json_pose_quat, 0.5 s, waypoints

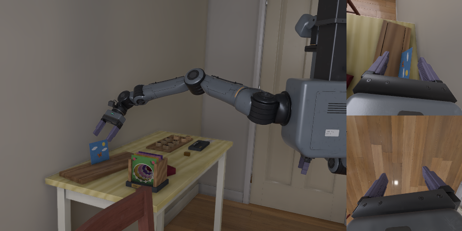R 595 -243 706, 5 14 -99, 95 -30 0, 94. L 366 869 949, -41 50 -76, 66 74 13, 78. Base. Camera -1152 715 1338, 98 -11 -19, -10 -99 4
{"right": {"position": [0.595, -0.243, 0.706], "rotation": [0.043, -0.806, -0.588, -0.059], "gripper": 0.094}, "left": {"position": [0.366, 0.869, 0.949], "rotation": [0.298, -0.313, -0.884, -0.180], "gripper": 0.078}, "base": [0.000, 0.000, 0.000]}

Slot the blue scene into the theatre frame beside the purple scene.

{"right": {"position": [0.595, -0.243, 0.707]}, "left": {"position": [0.366, 0.868, 0.918], "rotation": [0.298, -0.314, -0.883, -0.180], "gripper": 0.038}}
